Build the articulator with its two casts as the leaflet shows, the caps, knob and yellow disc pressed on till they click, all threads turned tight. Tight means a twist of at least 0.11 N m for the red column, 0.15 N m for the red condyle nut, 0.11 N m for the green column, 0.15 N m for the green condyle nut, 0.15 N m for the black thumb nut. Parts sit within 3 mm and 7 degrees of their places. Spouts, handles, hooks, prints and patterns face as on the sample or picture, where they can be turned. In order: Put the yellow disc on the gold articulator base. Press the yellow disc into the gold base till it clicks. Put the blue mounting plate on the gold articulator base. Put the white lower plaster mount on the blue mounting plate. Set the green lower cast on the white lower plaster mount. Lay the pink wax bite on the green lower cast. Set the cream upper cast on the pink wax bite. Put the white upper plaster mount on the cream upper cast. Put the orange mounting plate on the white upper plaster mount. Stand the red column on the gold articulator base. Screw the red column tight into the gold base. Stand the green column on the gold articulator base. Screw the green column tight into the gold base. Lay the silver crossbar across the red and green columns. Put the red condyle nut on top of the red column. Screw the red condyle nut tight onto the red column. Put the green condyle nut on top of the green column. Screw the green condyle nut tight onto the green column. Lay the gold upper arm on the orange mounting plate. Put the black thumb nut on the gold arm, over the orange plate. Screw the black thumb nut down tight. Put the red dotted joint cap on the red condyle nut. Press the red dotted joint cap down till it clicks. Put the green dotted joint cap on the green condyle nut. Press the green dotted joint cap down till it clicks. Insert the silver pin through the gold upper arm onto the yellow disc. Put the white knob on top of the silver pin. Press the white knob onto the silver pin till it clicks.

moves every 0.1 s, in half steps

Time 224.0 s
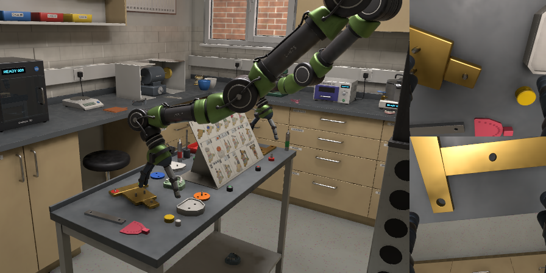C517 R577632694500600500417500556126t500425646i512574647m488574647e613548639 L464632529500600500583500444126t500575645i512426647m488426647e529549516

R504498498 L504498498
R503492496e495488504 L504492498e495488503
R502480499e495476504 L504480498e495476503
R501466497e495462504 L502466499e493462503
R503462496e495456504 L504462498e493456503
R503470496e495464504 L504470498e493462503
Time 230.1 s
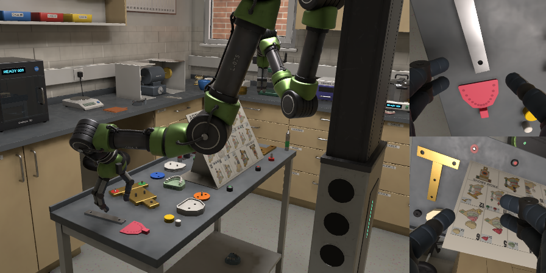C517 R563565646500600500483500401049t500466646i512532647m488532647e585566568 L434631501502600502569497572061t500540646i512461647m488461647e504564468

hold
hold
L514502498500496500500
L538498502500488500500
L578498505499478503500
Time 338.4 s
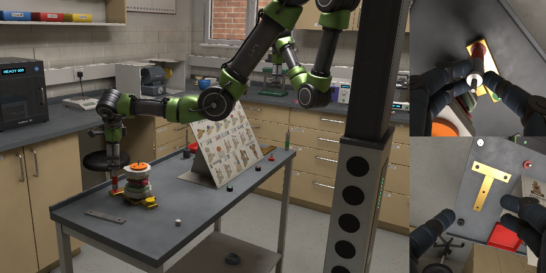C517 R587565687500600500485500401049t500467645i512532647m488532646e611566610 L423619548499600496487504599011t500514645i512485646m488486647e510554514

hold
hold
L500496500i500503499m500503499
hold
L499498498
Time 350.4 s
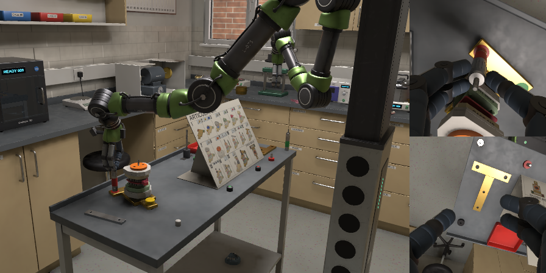C517 R587565687500600500485500401049t500467645i512532647m488532646e611566610 L422620548497600493537508592014t500516645i512485646m488485646e501548516

L505496497502648499500t500493498i500504499m500503500
L505496496499648498500m500503500
L504496494499648498500t500494498
L504496494499648498500m500503499
L502496495499648498500
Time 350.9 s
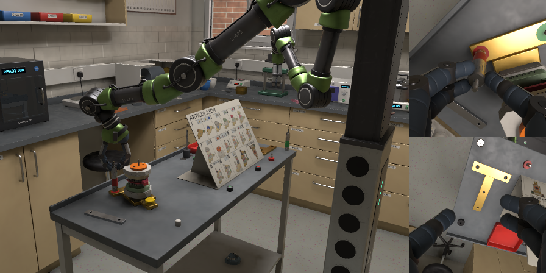C517 R587565687500600500485500401049t500467645i512532647m488532646e611566610 L423620548492600500599508510011t500515645i512488645m488486646e488535523

L501496493497648499500
L499496494498648501500
L499496494498648501500
L498496496498648501500
L498496496499648503500
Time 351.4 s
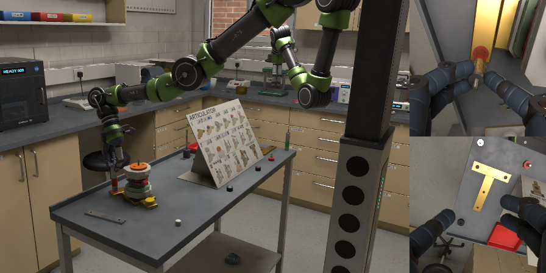C517 R587565687500600500485500401049t500467645i512532647m488532646e611566610 L423620547497600507555508417011t500515645i512488646m488486646e492537528

L497496497499648503500
L497496499499650503500
L498496501497650503500
L498496501500650504500
L498496501500650504500
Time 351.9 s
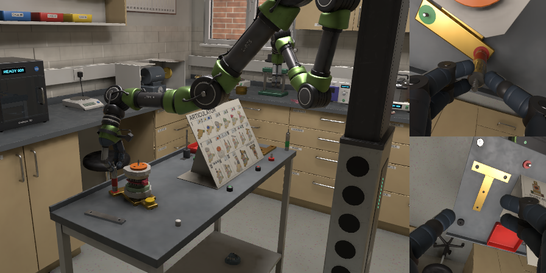C517 R586565687500600500485500401049t500467645i512532647m488532646e611566610 L423620547506600507452509412011t500515645i512488646m488486646e507550525

L499496503500650504500
L500496504502648504500
L502496504502638504500
L502496504503618505500m500502499
L501496502503586505500
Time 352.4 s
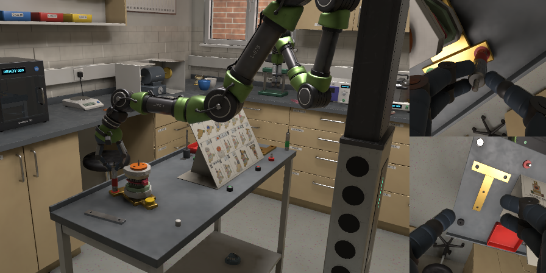C517 R586565687500600500485500401049t500467645i512532647m488532646e611566610 L422620547509600500401509488011t500516645i512488645m488486646e516557518

L501496502502550504500
hold
hold
hold
L503496501503500501500
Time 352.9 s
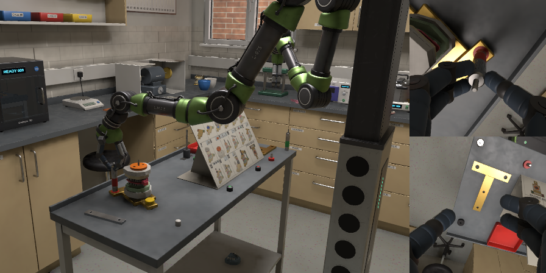C517 R587565687500600500485500401049t500467645i512532647m488532646e611566610 L422620547507600497402508518011t500515645i512488645m488486646e517558517

hold
hold
L503496501503484501500t500495498
L503496501501464502500t500498500m500501500
L504496498500428500500t500501500i500499500m500499500
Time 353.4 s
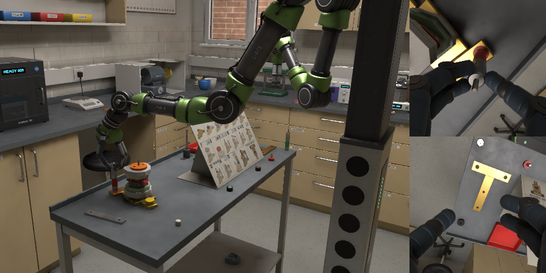C517 R587565687500600500485500401049t500467645i512532647m488532646e611566610 L422620547508600499400508506012t500516646i512488645m488486646e517558517

L504496498500394500500t500502500i500498500m500498500
L504498498501370502500i500497500m500498500
L502498499499358503500i500498500m500499500
L501496497499354503500
L499494498498352501500
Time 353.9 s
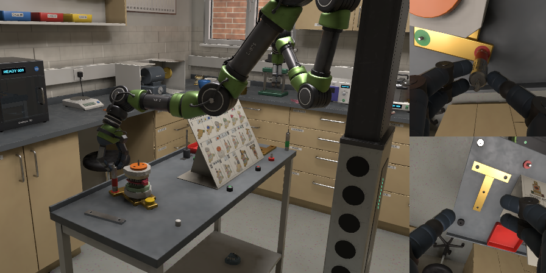C517 R587565687500600500485500401049t500467645i512532647m488532646e611566610 L423620547506600506430508429017t500519646i512486646m488484646e511553523

L501494497498352501500
L501494497498352501500
L503496496497352499500
L503496496497352499500
L505494497499352498500
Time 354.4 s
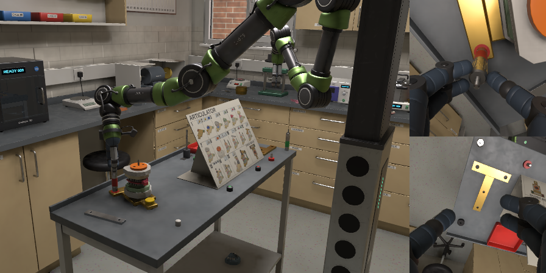C517 R587565687500600500485500401049t500467645i512532647m488532646e611566610 L422620547497600507541508409016t500518645i512486646m488484646e496541528

L505494497499352498500
L505494497499352498500t500499499
L504496498499352498500
L504496498499352498500
L504498500500352500500
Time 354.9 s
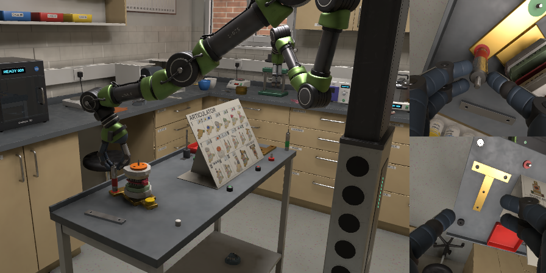C517 R587565687500600500485500401049t500467645i512532647m488532646e611566610 L422619548492600500600508494016t500518645i512486646m488484646e487532525

L504498500500352500500
L504500500502352499500
L502500499502352499500
L503500501502352499500
L502498499502352499500
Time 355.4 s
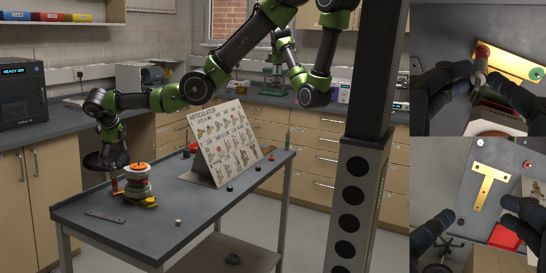C517 R587565687500600500485500401049t500467645i512532647m488532646e611566610 L422620548496600493552508585016t500519645i512486646m488484646e497544517

L502498499503356501500t500498500
L503498501503372501500
L503500501503396501500
L503500501503434501500
hold
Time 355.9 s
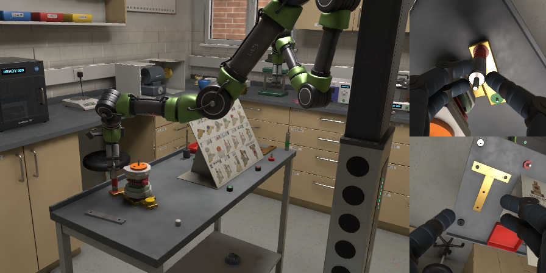C517 R587565687500600500485500401049t500467645i512532647m488532646e611566610 L422620548502600493479507597015t500517645i512486646m488484646e509554514

hold
hold
L504498498498500501500
hold
Lt500500501
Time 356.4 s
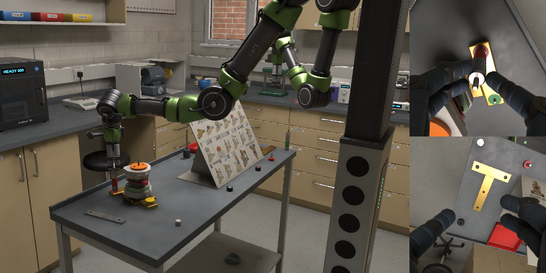C517 R587565687500600500485500401049t500467645i512532647m488532646e611566610 L422620548501600493474507596015t500517645i512486646m488484646e510554514

L503498496500500500500
hold
Li500501501m500502501
L502500499500512500500t500496499i500499501m500500501
L502500499500530500500t500493497i500502499m500502499
L504500498500570500500t500492497i500503499m500503498
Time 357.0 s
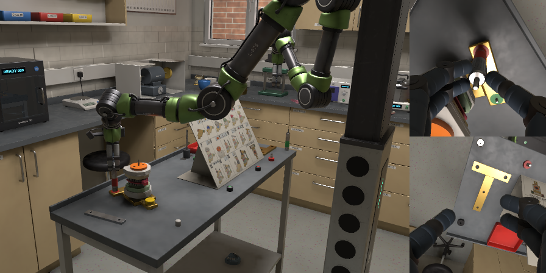C517 R587565687500600500485500401049t500467645i512532647m488532646e611566610 L422620548501600493478507597015t500517646i512486646m488485647e509554514

L503498496500606500500t500492498i500504499m500504499
L503498496500632500500t500493498
L505498496500644500500
L505498496501648497500m500502499
L505498496501650497500i500502499
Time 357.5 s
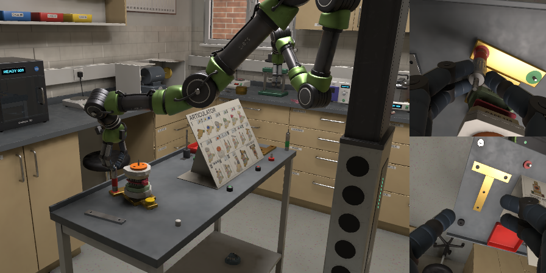C517 R587565687500600500484500401049t500467645i512532647m488532646e611566610 L423620548494600494556508583011t500515645i512487646m488487646e497544517

L502498495501648497500
L502498495499648498500
L502496495499648498500
L502496495497650499500
L502496495497650499500
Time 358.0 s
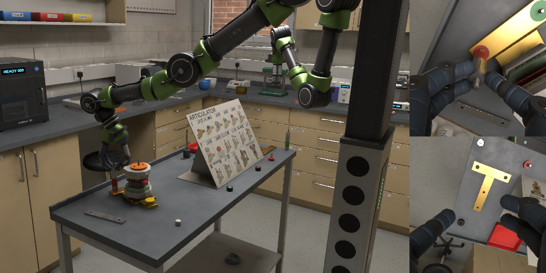C517 R587565687500600500485500401049t500467645i512532647m488532646e611566610 L423620548492600502599508489011t500515645i512487646m488487645e487532525

L500498496497650499500
L500498496498650501500
L498498496498650501500
L498498496498650501500
L499498498498648501500
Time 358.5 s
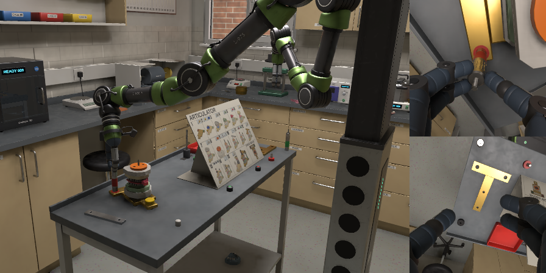C517 R587565687500600500485500401049t500467645i512532647m488532646e611566610 L423620547499600508526508404011t500515645i512487646m488486646e496541528

L499498498498648501500
L500496500499650503500
L500498500499650503500
L500498500500650504500
L501498502500650504500
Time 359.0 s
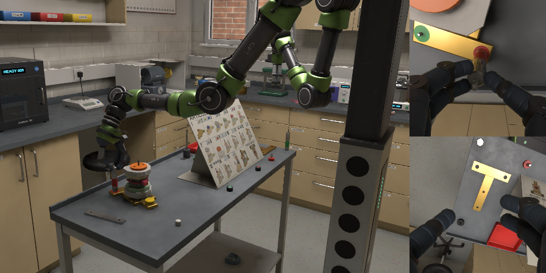C517 R586565687500600500485500401049t500467645i512532647m488532646e611566610 L422620547507600505427509432011t500515645i512487646m488486646e511553523

L503498501500646504500
L503498501500630504500
L503498501502606504500
L501498502502568504500
hold
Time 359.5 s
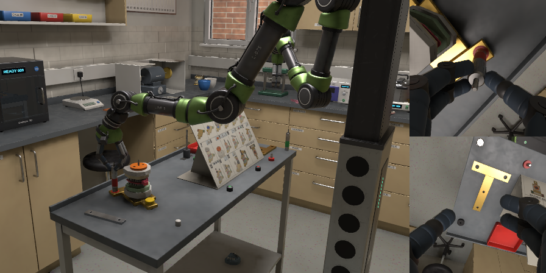C517 R587565687500600500485500401049t500467645i512532647m488532646e611566610 L422620547507600498401508512011t500515645i512488645m488486646e517558517

hold
hold
hold
L504496498500486500500t500495498
L504496498500466500500t500498500i500501500m500501500
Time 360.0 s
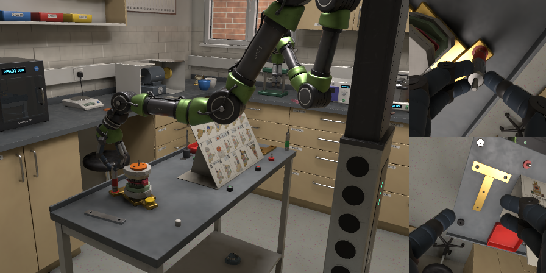C517 R587565687500600500485500401049t500467645i512532647m488532646e611566610 L422620547507600499401507516011t500515645i512487645m488486646e517558517

L504498498499430498500t500501500i500499500m500499500
L504498498500396500500t500502500i500498500m500498500
L504498498500370500500i500497500m500498500
L503496496498358501500i500498500m500499500
L500496496498352501500
